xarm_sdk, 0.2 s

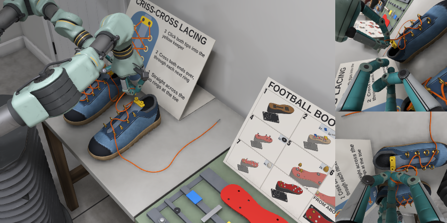R 562 97 157, 15 6 -99, -99 -5 -15, 0, tips 0 -9 147, 5 4 145, -4 4 146. L 517 174 159, 64 -63 -44, -76 -46 -45, 21, tips 0 -28 102, 12 -7 147, -12 -7 147. Base. Camera 543 -878 1000, 9 71 -70, 99 -13 0
right.set_servo_cartesian([561.8, 96.8, 157.3, -171.2, 2.9, -86.7])
right.set_gripper_position(0)
right.move_thumb(0.0, -9.0, 147.4)
right.move_index(5.3, 4.4, 145.4)
right.move_middle(-4.4, 4.1, 145.7)
left.set_servo_cartesian([517.3, 174.1, 158.9, -134.1, -50.9, -97.6])
left.set_gripper_position(128)
left.move_thumb(0.0, -28.2, 102.5)
left.move_index(12.0, -6.8, 146.7)
left.move_middle(-12.3, -7.0, 147.0)
base.move(0.0, 0.0, 0.0)

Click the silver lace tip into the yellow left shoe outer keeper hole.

right.set_servo_cartesian([563.8, 93.8, 150.9, -171.1, 2.6, -87.0])
right.set_gripper_position(3)
right.move_thumb(0.0, 3.2, 140.7)
right.move_index(-3.5, -3.5, 139.5)
right.move_middle(3.1, -2.0, 140.7)
left.set_servo_cartesian([518.3, 173.4, 154.3, -133.0, -49.3, -98.6])
left.move_thumb(0.0, -28.2, 100.8)
left.move_index(12.4, -6.6, 146.2)
left.move_middle(-12.5, -6.4, 146.4)
base.move(-0.1, 0.0, 0.0)
